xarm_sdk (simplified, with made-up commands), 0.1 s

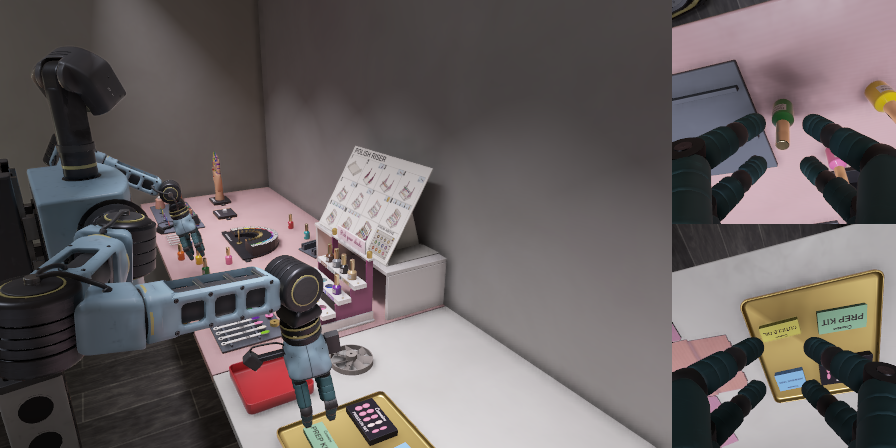R 264 -504 940, 12 -4 -99, 34 94 0, 28, tips 19 -22 131, 19 22 131, -19 22 131, -19 -22 131. L 386 442 850, 25 -9 -97, 35 94 0, 26, tips 18 21 131, 19 -21 131, -19 -21 131, -19 21 131. Base. Camera -46 -1023 1458, 53 78 -33, 82 -57 -1
right.set_servo_cartesian([264.4, -503.8, 940.4, -179.9, 7.2, 160.3])
right.set_gripper_position(211)
right.move_thumb(18.8, -22.0, 131.4)
right.move_index(18.6, 22.0, 131.3)
right.move_middle(-18.6, 21.6, 131.0)
right.move_ring(-18.6, -22.0, 131.2)
left.set_servo_cartesian([386.5, 442.0, 849.7, 180.0, 15.2, 159.6])
left.set_gripper_position(195)
left.move_thumb(18.4, 20.8, 131.0)
left.move_index(18.6, -21.0, 131.2)
left.move_middle(-18.6, -21.1, 131.2)
left.move_ring(-18.6, 20.8, 131.0)
base.move(0.0, 0.0, 0.0)

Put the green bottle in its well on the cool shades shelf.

right.set_servo_cartesian([264.3, -503.8, 940.5, -179.9, 7.1, 160.3])
right.move_thumb(18.8, -22.2, 131.4)
right.move_index(18.6, 22.3, 131.4)
right.move_middle(-18.6, 21.8, 131.6)
right.move_ring(-18.6, -21.5, 131.6)
left.set_servo_cartesian([387.1, 439.8, 849.3, 180.0, 15.2, 159.6])
left.move_thumb(18.4, 21.4, 131.0)
left.move_index(18.6, -21.6, 131.2)
left.move_middle(-18.6, -21.4, 130.9)
left.move_ring(-18.6, 21.0, 130.7)
base.move(-0.1, -0.1, 0.0)
